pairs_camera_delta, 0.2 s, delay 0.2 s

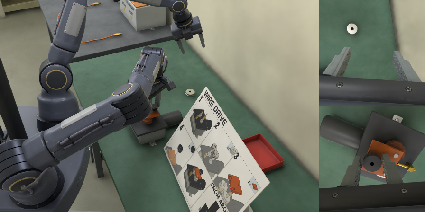R -22 2 1377, 0 75 66, -63 51 -58, 35. L 132 -234 1444, 32 62 72, 94 -28 -18, 72. Base. Camera 1023, 0 -76 -65

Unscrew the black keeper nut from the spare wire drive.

R: position x=+0 y=+0 z=-1 rotation rx=-0.3 ry=+37.7 rz=+33.0 | L: position x=+0 y=+0 z=+0
